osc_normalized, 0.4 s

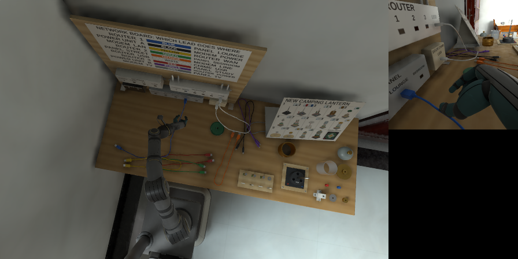R 623 93 99, 76 -1 -65, -1 -100 1, 14, tips 13 21 104, 13 58 105, 5 37 62. Base. Camera 321 -19 1356, 19 2 -98, 18 -98 1

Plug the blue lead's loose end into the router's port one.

[-0.070, 0.009, 0.014, -0.001, 0.000, 0.008, 0.67, 0.000, 0.000, 0.000, 0.001, -0.008, -0.001, 0.000, 0.000, 0.000, 0.000, 0.000, 0.000]
